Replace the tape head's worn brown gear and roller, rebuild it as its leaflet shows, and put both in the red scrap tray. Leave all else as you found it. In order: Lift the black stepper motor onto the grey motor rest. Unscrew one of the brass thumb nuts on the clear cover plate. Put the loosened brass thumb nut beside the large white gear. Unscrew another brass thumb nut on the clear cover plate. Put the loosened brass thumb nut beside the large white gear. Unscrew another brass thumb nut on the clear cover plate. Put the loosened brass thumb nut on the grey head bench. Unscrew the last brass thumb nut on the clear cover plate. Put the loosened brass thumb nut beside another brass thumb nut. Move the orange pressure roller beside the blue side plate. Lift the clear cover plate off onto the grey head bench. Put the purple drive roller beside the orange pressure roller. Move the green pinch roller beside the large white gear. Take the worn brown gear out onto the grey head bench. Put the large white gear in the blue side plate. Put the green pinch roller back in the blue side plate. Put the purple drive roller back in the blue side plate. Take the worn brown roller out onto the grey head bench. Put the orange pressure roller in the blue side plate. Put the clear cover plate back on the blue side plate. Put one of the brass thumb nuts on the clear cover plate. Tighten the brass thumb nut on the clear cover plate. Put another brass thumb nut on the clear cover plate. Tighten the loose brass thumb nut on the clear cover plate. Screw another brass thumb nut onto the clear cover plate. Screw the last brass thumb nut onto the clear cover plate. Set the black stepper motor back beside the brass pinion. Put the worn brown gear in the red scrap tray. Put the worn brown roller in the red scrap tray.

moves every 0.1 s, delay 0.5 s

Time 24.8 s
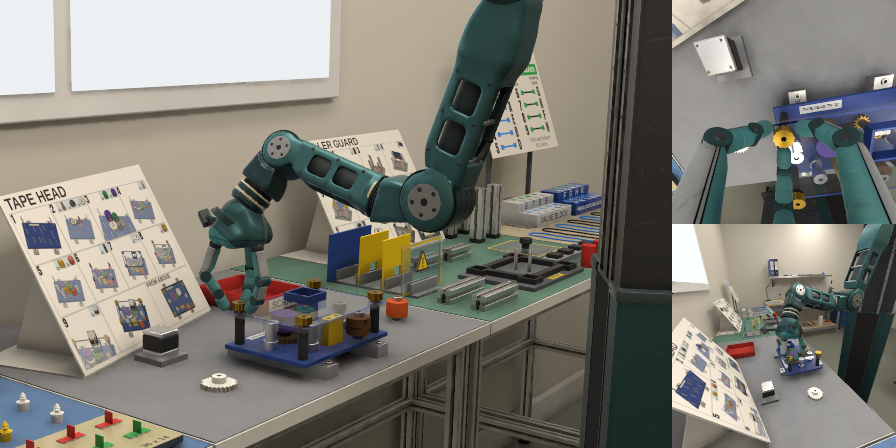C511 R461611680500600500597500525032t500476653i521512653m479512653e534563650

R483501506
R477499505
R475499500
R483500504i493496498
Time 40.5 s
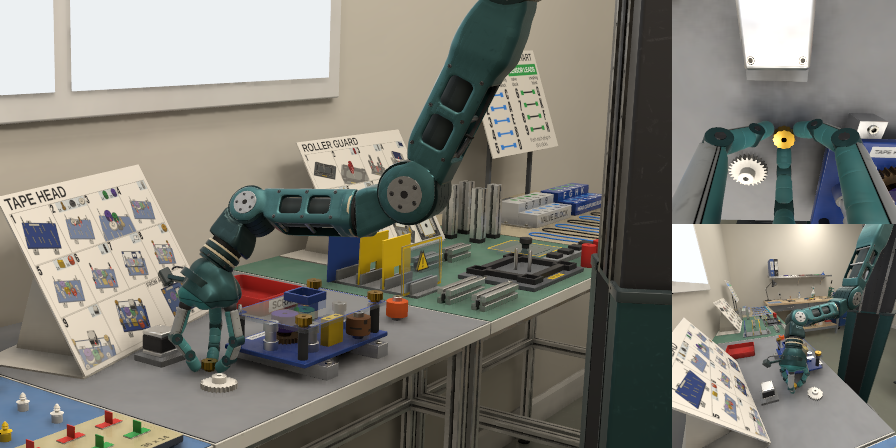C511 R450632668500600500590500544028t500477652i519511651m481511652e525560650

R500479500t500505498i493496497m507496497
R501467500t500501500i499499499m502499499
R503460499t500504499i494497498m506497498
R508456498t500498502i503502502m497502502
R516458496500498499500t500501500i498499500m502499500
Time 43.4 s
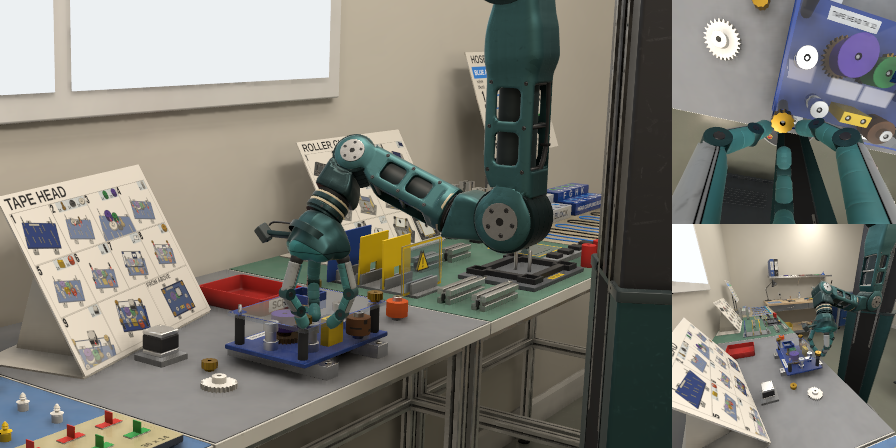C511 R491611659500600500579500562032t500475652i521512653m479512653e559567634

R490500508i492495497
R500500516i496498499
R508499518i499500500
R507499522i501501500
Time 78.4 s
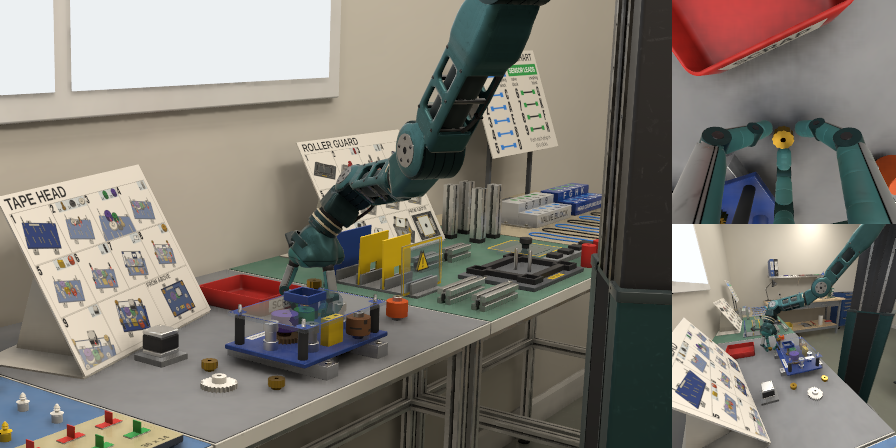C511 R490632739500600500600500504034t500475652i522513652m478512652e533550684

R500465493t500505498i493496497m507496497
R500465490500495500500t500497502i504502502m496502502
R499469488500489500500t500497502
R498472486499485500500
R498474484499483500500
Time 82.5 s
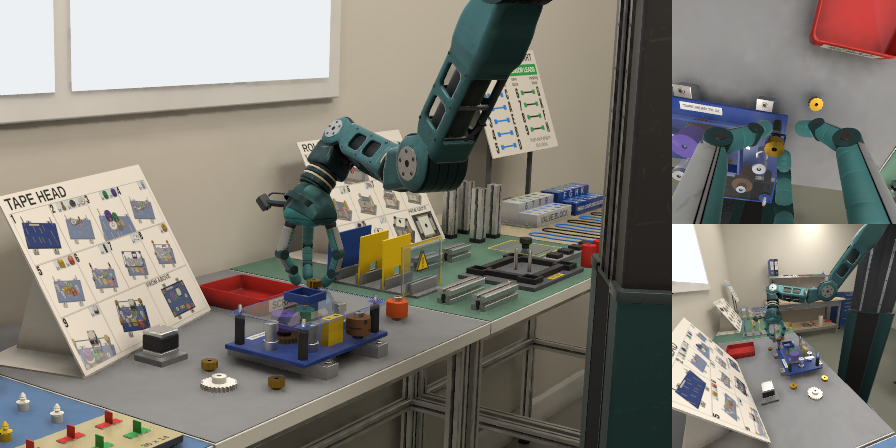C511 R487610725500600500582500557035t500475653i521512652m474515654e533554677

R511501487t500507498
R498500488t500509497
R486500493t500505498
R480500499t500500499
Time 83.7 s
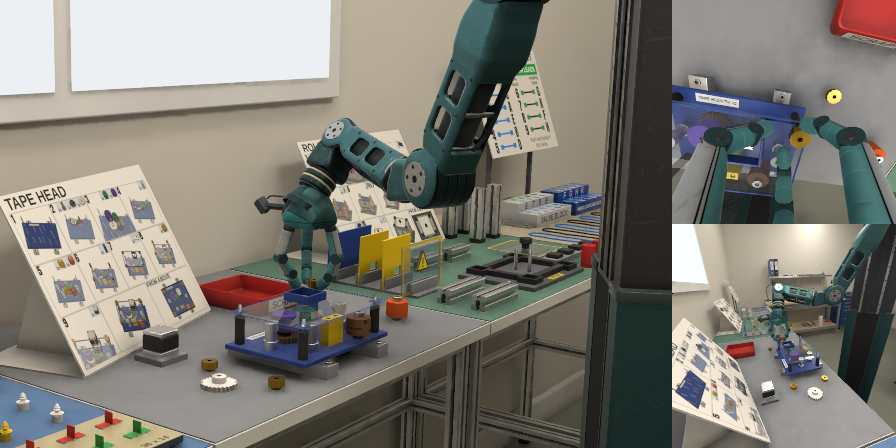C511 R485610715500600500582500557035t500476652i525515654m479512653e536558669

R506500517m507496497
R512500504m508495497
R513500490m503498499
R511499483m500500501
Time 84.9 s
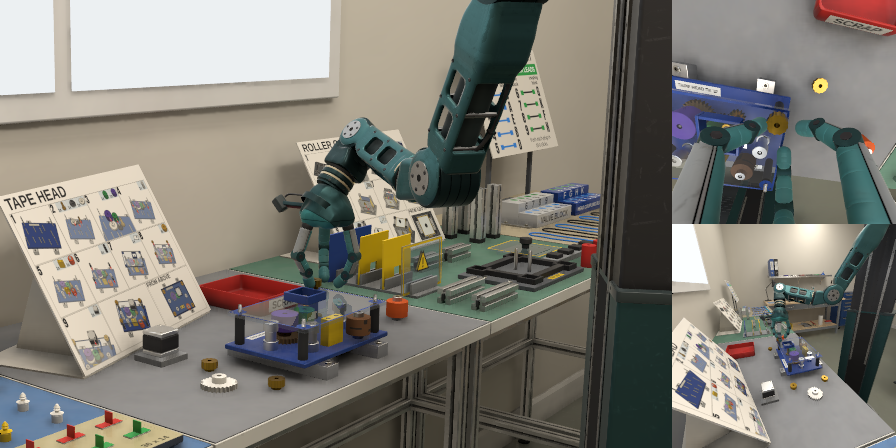C511 R495610719500600500582500557035t500471654i521512652m479512653e538558671

R486500489i494497499
Ri492496498
Ri494496498
hold
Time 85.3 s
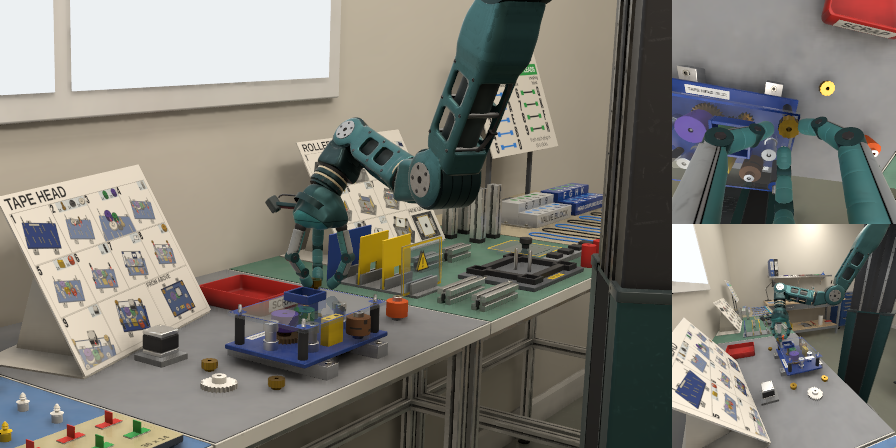C511 R490610717500600500582500557034t500477652i525514653m479512653e537559669

R501501501i494497498
R498500507
R497500514i495497498
R502499517
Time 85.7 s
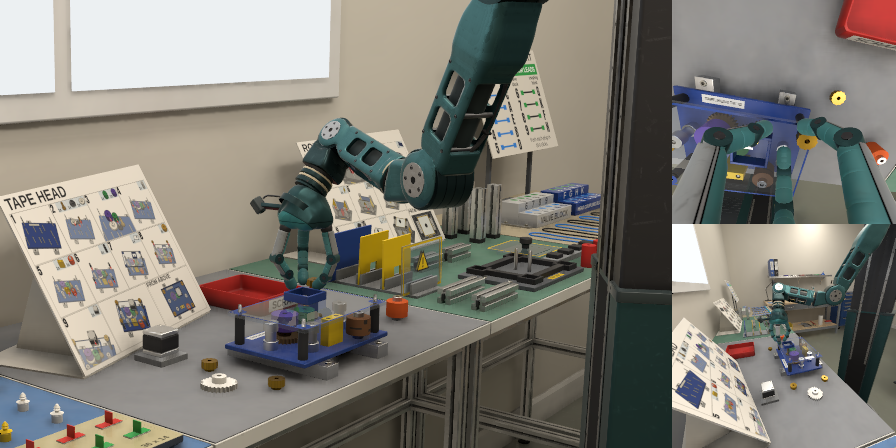C511 R485610713500600500582500557033t500476652i523513653m479512653e535558668

R508500518i502501501
R507499522i503502501
R503499525m504498498
R506500518
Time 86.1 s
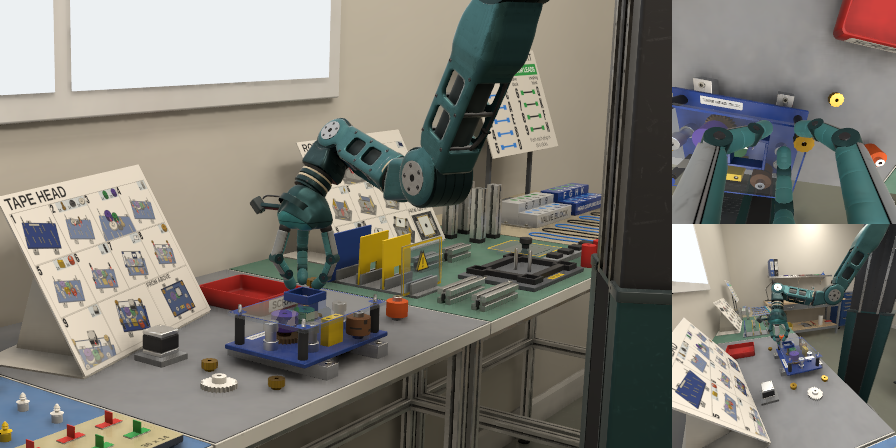C511 R484610715500600500582500557030t500476652i519511652m479512653e535558669

R512500504m508495496
R513500490m503498499
R511499483m500500501
R514500482
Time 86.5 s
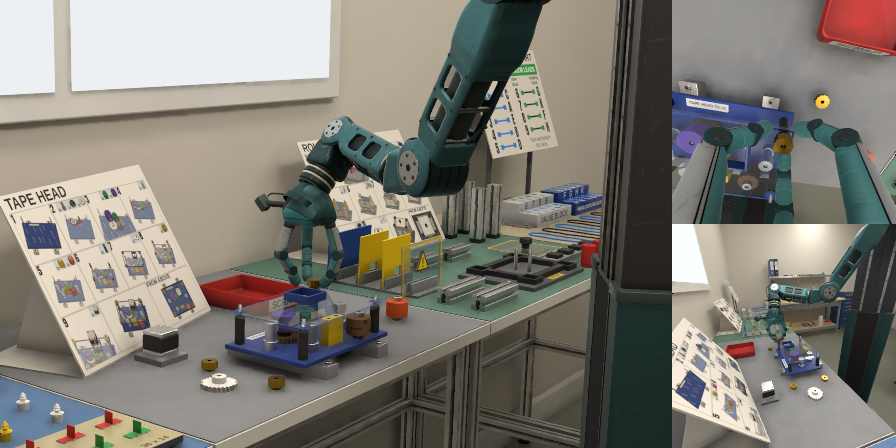C511 R487610722500600499582500557035t500476652i520511652m473516655e534555675

R519501484t500504499
R511500486t500507498
R498500488t500509498
R486500493
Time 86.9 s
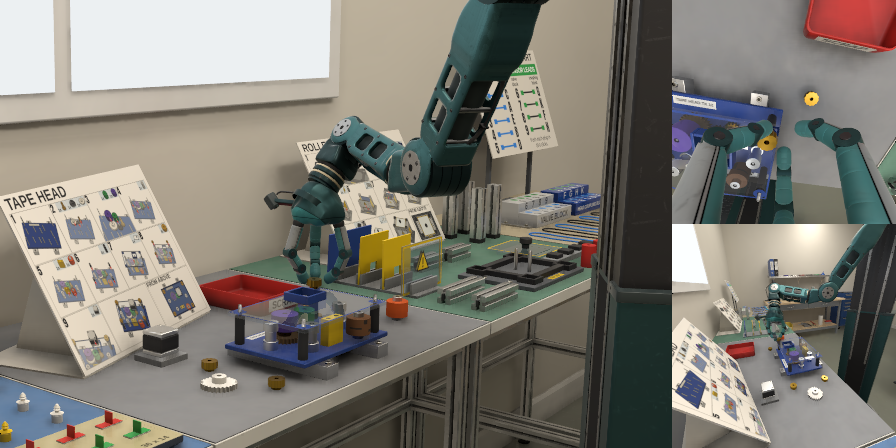C511 R490610724499600500582500557032t500474653i520512652m480512652e535555676

R480500499t500501500
R477500496t500498500
R478500490
R484500497
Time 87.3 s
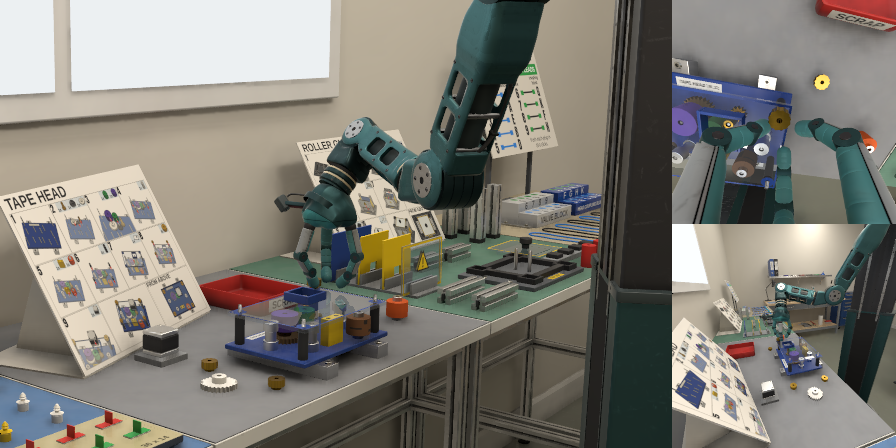C511 R495610717500600500582500557032t500475653i520512652m479512653e539559669

R491500509i493496498
R501499517
R509500518i499500500
R508500522
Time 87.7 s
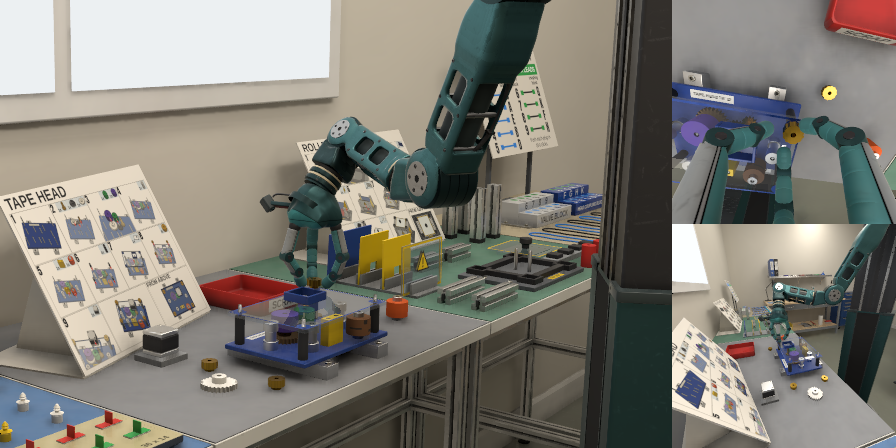C511 R487610716500600500582500557035t500477652i526515654m479512653e536558669

R503500524m504498498
R506499517m507496497
R512500504m508495497
R513500490m503498499
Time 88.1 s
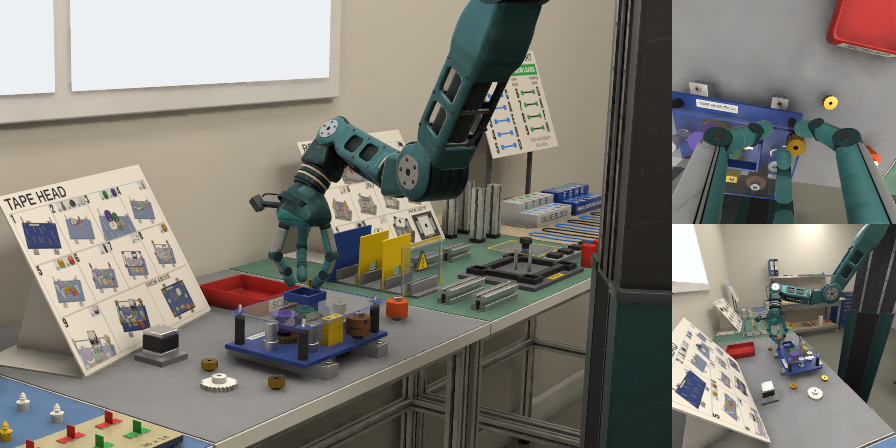C511 R485610718500600499582500557032t500476652i520512652m477513653e533556672

R511499483
R514499482m499501500
R519501484t500504499m499501501
R512501486t500507498
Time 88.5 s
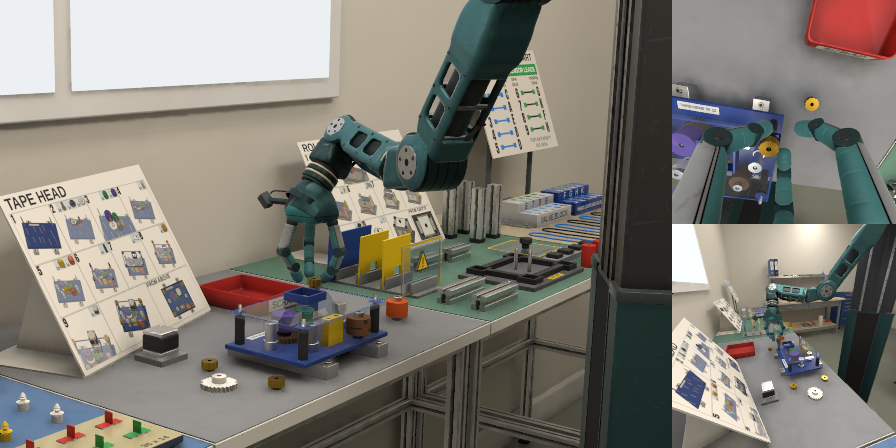C511 R488610726500600500582500557032t500476652i520512652m478512652e533553678

R498500488t500508498
R486500493t500505499
R480500499t500501500
R477500496t500499501
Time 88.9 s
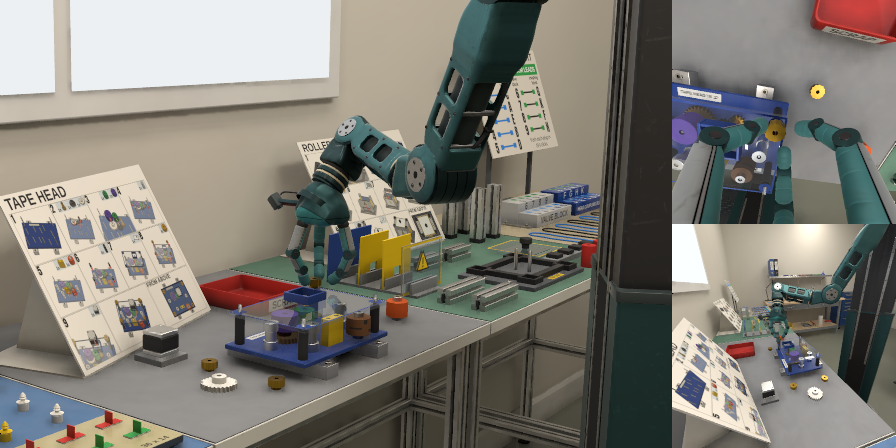C511 R493609720499600500582500557035t500469654i520512652m480512652e537557672

R477500490
R483501497t500498500
R491500509t500499500i493496498
R502499517i497498499
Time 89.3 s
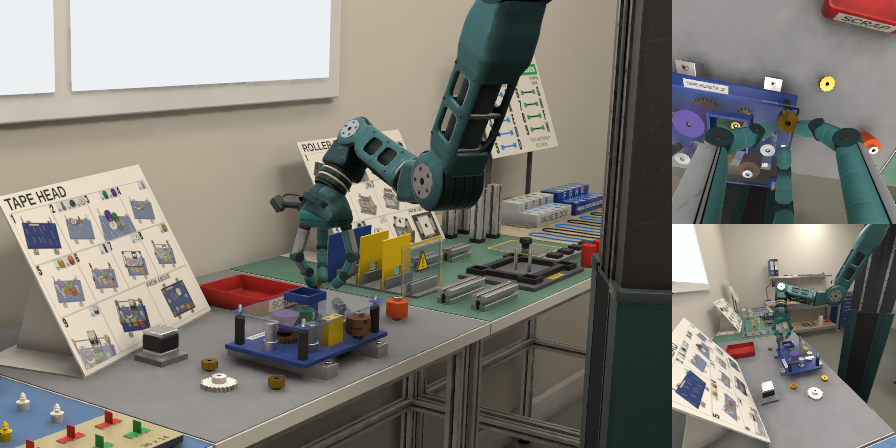C511 R492610716500600500582500557031t500478652i522513653m479512653e538559668

R509500518i499500500
R507500522
R502500524
R506500516i501500500m507496498
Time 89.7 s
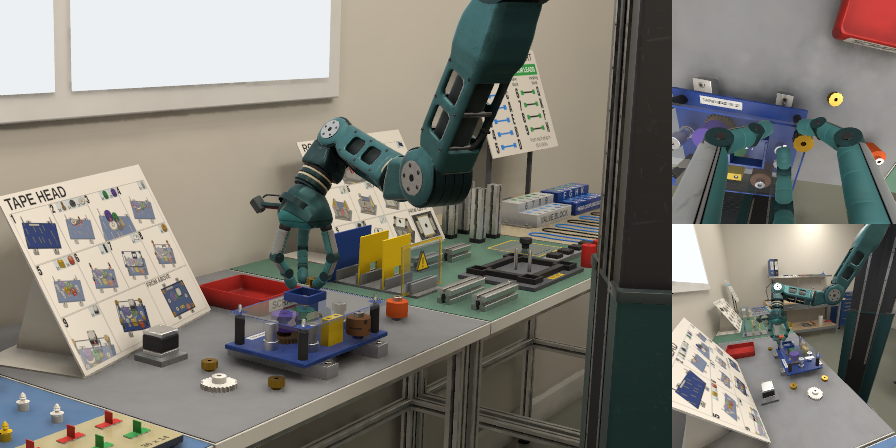C511 R484610715500600500582500557033t500476653i522513653m479512653e535558669

R512500502m507496497
R514500489m503498499
R512499483m499500500
R515499483
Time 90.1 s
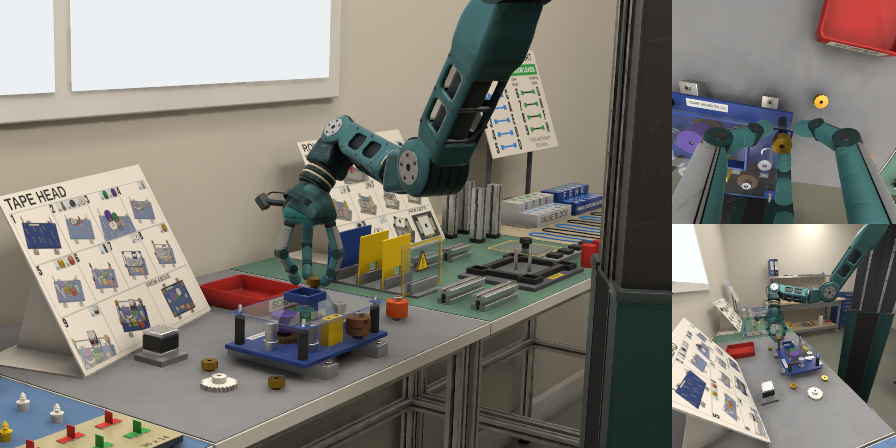C511 R487609723500600500582500557036t500475653i520512652m473516654e533555675

R519501486
R509501489t500507498
R495501490
R485500493
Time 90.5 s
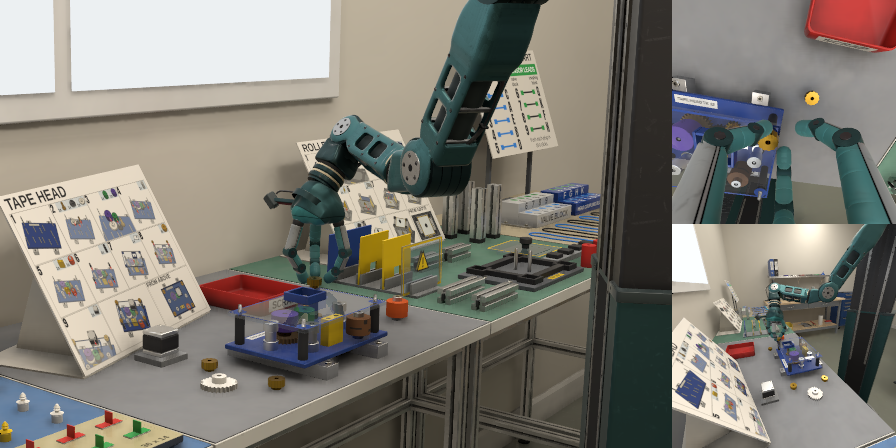C511 R490609723499600500582500557032t500474653i521512652m480511652e535555676

R481500498t500499500
R479500495t500499500
R479500490
R486500496i495497498
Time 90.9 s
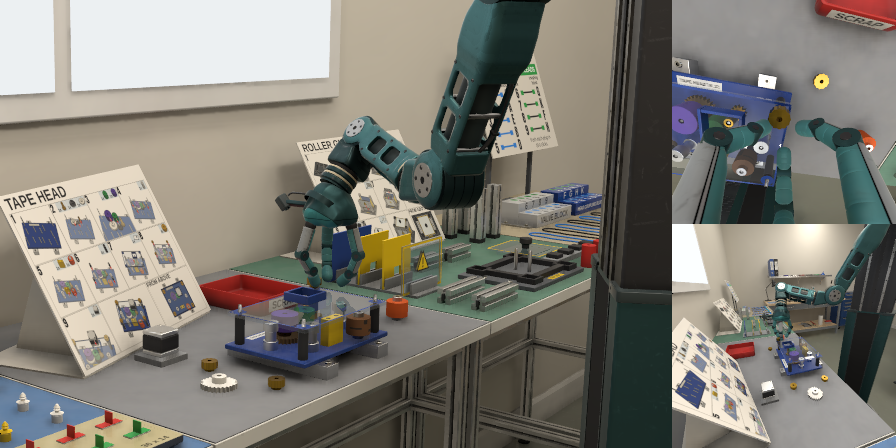C511 R495609717500600500582500557032t500476653i521512652m479512652e539559670

R494501506i493496498
R507500513i497498499
R517501514i500500501
R514501509i501501501
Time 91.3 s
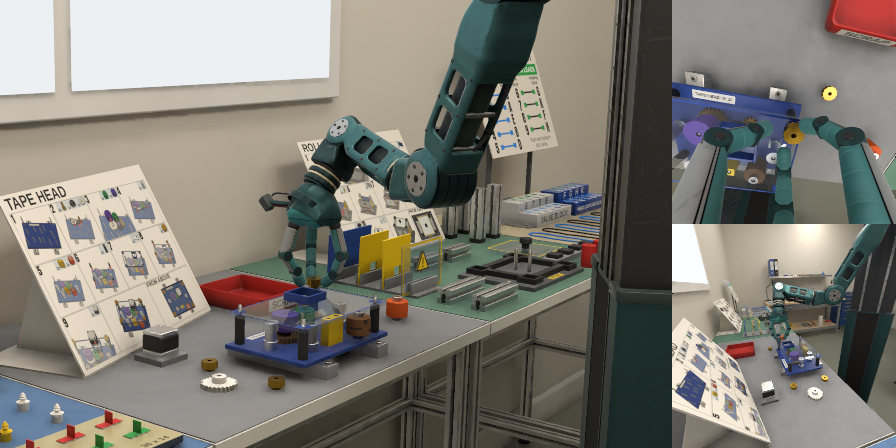C511 R487609716500600500582500557036t500476652i526515654m479512652e536558669

hold
hold
hold
R500500500
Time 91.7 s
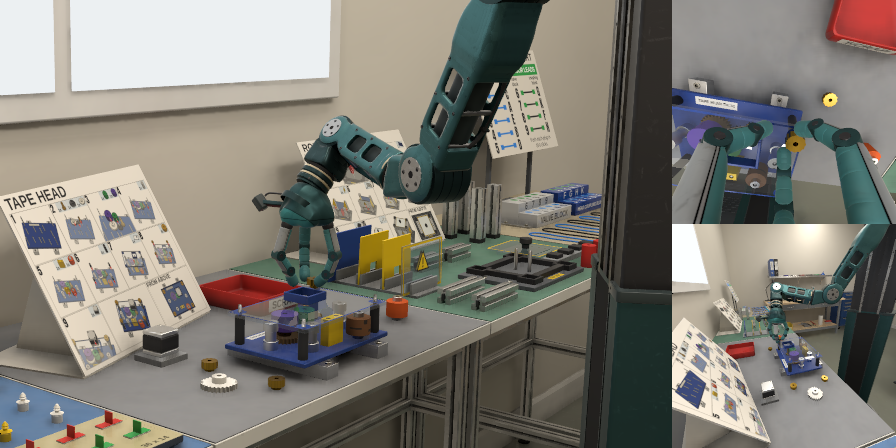C511 R487609718500600500582500557031t500476652i520511652m479512652e534557671

Rt500502500i497498500m502499500
Rt500508500i492496500m507496500
Rt500504500i497498499m503498500
Rt500504498i494496497m506496497
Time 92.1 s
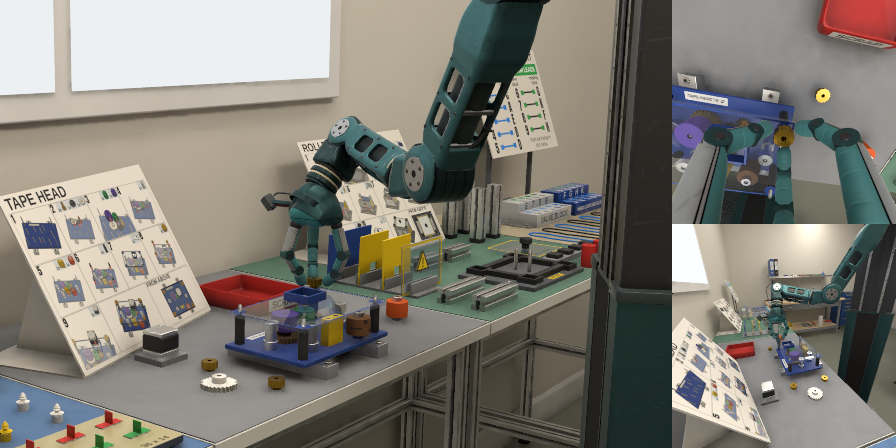C511 R489610719500600500582500557032t500476652i521512653m479512652e536557672

Rt500508496i490494494m510494494
Rt500512494i485491492m515491492
Rm514492493
R500499500i487492493
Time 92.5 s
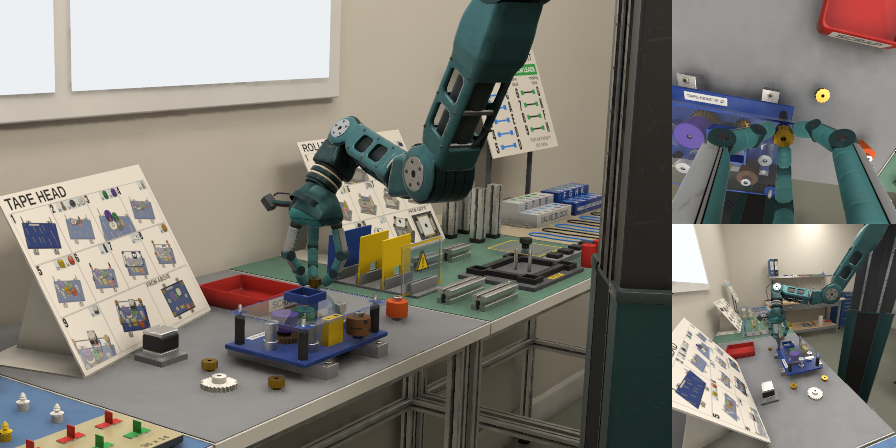C511 R489610720500600500582500557023t500480653i517510653m482510653e536557672

R500497500
R500496499i488493493
R500496500
hold
